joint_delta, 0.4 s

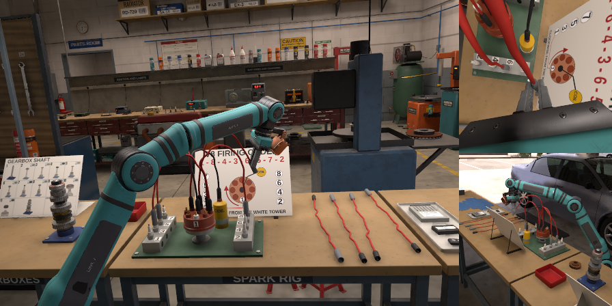R joints 34 30 52 16 111 20, 775 -417 248, -4 35 -94, 78 60 19, 11. Base. Camera -482 -851 598, 90 38 -22, 37 -92 -7

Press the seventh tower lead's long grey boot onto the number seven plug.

R446450477435510392489 B500500500
